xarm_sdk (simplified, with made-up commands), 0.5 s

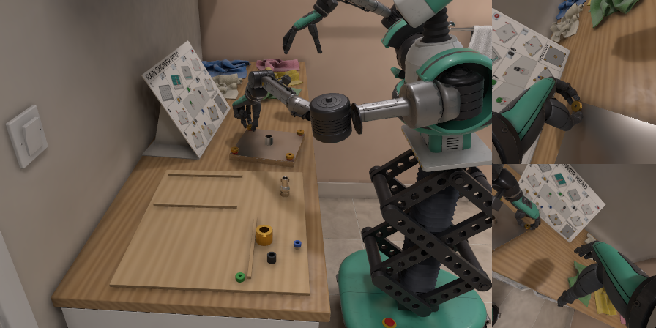R 399 -327 239, 0 0 -100, 100 0 0, 96, tips 15 -12 123, 21 106 124, 4 106 125, -13 107 122, -28 104 102. L 572 -123 36, 0 0 -100, -56 83 0, 23, tips 16 -29 123, 24 -67 125, 6 -67 124, -9 -40 61, -21 -39 55. Base. Camera 446 1185 625, 10 -87 -49, -100 -10 -3
right.set_servo_cartesian([399.3, -327.0, 239.2, -179.9, -0.1, 90.0])
right.set_gripper_position(850)
right.move_thumb(15.0, -12.0, 123.1)
right.move_index(21.1, 105.7, 124.2)
right.move_middle(4.0, 106.3, 125.3)
right.move_ring(-12.5, 106.7, 121.6)
right.move_little(-28.1, 104.4, 102.2)
left.set_servo_cartesian([572.3, -123.0, 36.1, 179.8, 0.1, -146.1])
left.set_gripper_position(203)
left.move_thumb(16.0, -29.1, 123.3)
left.move_index(24.5, -67.4, 125.0)
left.move_middle(5.9, -66.8, 124.4)
left.move_ring(-9.3, -39.7, 61.1)
left.move_little(-21.3, -39.3, 55.1)
base.move(0.0, 0.0, 0.0)

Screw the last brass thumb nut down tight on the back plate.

right.set_servo_cartesian([399.6, -327.7, 238.7, -179.8, -0.2, 90.0])
left.set_servo_cartesian([571.5, -124.9, 35.9, 179.7, 0.0, -87.7])
left.set_gripper_position(220)
left.move_thumb(14.9, -26.7, 124.5)
left.move_index(23.5, -67.5, 126.0)
left.move_middle(5.9, -67.9, 125.5)
left.move_ring(-10.3, -39.7, 66.1)
left.move_little(-21.3, -39.3, 59.1)
base.move(0.0, -0.1, 0.0)
